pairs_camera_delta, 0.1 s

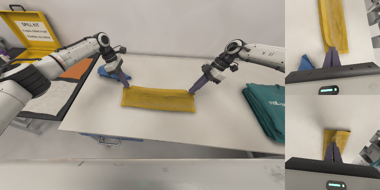R 286 -24 594, -39 64 66, -10 68 -72, 3. L -95 -58 617, 35 70 62, -11 68 -72, 3. Base. Head 0 54. Camera 1351, 0 -58 -81

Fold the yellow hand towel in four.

R: position x=+2 y=+3 z=+26 rotation rx=-1.5 ry=+0.0 rz=+0.0 grip=-2 | L: position x=+1 y=+2 z=+28 rotation rx=-1.5 ry=-0.4 rz=+0.3 grip=-3 | base forward=+0 left=+0 turn_left=+0.0 | head pan=+0.2 tilt=+0.0
